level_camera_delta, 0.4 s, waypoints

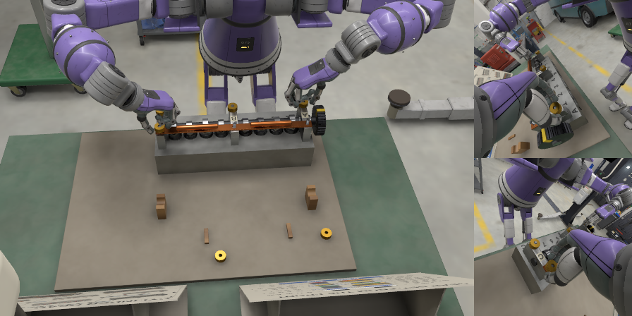R -184 843 827, 0 100 0, 83 0 56, 28, tips 15 25 124, 24 68 125, 7 69 125, -10 40 65. L 185 845 924, -1 100 0, 100 1 9, 29, tips 15 -25 124, 24 -69 126, 7 -69 125, -10 -40 66. Base. Camera 1001, 1 76 65, 100 -1 0

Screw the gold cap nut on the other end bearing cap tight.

R501500500500458500501t500500500i500500500m500500500r500500500 L500500501500465500490t500496500i499506500m500505500r500500500 B500500500
